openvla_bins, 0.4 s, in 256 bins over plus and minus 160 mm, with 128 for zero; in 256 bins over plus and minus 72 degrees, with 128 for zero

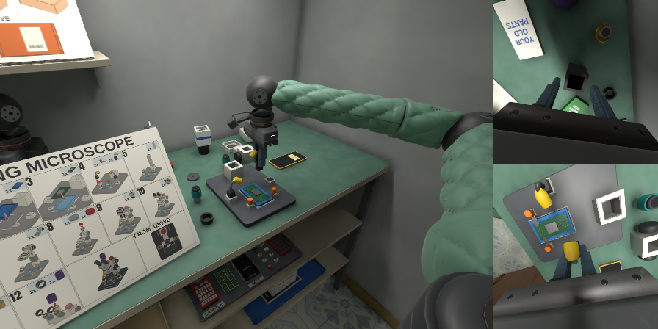R 40 -12 737, -1 86 52, -48 -46 75, 17. L -577 55 659, 0 85 52, -3 -52 85, 57. Base. Camera 1297, 0 -85 -52

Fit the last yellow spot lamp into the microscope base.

152 146 139 128 121 125 23 128 128 128 128 128 128 132 128 128 128
